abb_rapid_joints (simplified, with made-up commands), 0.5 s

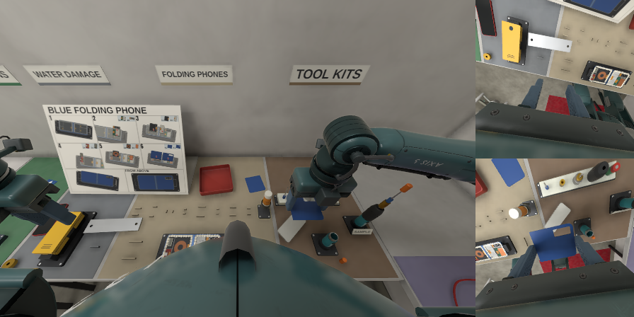R joints 78 54 -79 137 -93 96 82, 303 -173 986, -1 1 -100, 1 -100 -1, 76. L joints 113 105 -101 138 95 -102 35, 250 383 1030, 0 0 -100, 1 -100 0, 46. Torso joints 426. Base. Head 0 46. Camera 110 0 1355, 69 0 -72, 0 -100 0
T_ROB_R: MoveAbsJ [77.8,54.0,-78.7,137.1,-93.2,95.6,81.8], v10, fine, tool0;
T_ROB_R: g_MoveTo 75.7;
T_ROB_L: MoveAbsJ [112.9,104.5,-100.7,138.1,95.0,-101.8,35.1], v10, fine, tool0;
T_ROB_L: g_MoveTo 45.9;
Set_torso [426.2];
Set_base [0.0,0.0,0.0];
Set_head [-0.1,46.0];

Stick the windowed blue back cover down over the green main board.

T_ROB_R: g_MoveTo 65.9;
Set_base [-17.3,83.7,0.0];
Set_head [0.0,45.9];
